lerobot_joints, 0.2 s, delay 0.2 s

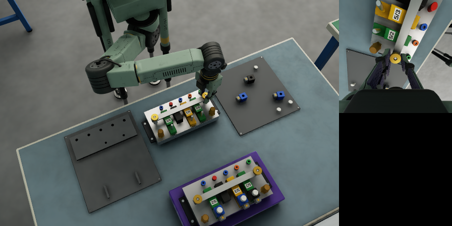R joints 50 112 -69 120 -60 96 -33, 582 109 93, 0 0 -100, -95 -32 0, 25. Torso joints 573. Base. Camera 1079 -246 1149, -41 17 -90, 41 91 -2
{"j1.pos": 49.6, "j2.pos": 112.2, "j3.pos": -68.8, "j4.pos": 119.6, "j5.pos": -60.3, "j6.pos": 96.0, "j7.pos": -33.0, "grip.pos": 21, "t1.pos": 573.3, "forward.pos": 0.0, "left.pos": 0.0, "turn_left.pos": 0.0}

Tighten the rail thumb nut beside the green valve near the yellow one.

{"j1.pos": 49.5, "j2.pos": 112.5, "j3.pos": -68.7, "j4.pos": 119.4, "j5.pos": -60.0, "j6.pos": 96.0, "j7.pos": 23.3, "grip.pos": 0, "t1.pos": 573.3, "forward.pos": -0.1, "left.pos": 0.0, "turn_left.pos": 0.0}
